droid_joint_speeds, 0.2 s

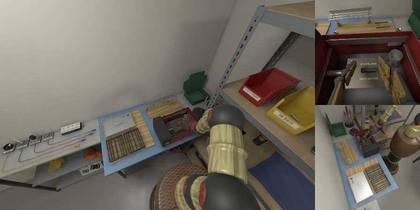R joints 36 -9 87 81 115 32 27, 533 -201 149, 69 9 -72, 13 -99 0, 63. Torso joints 414. Base. Camera 51 165 1052, 62 -19 -76, -29 -96 0

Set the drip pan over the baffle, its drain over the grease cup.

[-0.34, -0.29, -0.24, 0.31, 0.06, -0.21, 0.30, 0.26, 0.000, 0.000, 0.000, 0.00]
